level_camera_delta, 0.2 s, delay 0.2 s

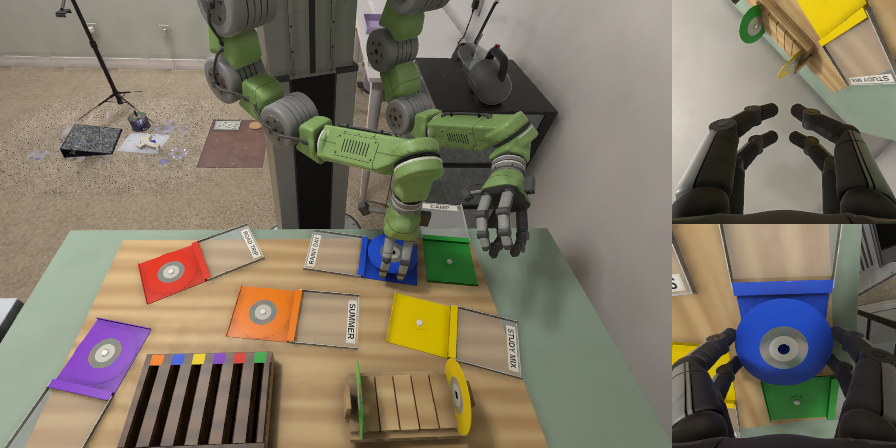R 151 619 473, 0 100 0, 15 0 99, 102, tips 19 -59 146, 18 59 147, -18 58 147, -18 -58 147. L 305 468 375, -26 29 -92, 71 71 3, 13, tips 18 15 146, 18 -14 146, -18 -15 146, -18 14 146. Base. Camera 662, 3 75 67, 100 -4 0

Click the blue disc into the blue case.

R502518501500499500485t500505501i500493501m500495501r500506501 L500500500500500500500t500500500i500500500m500500500r500500500 B500500500
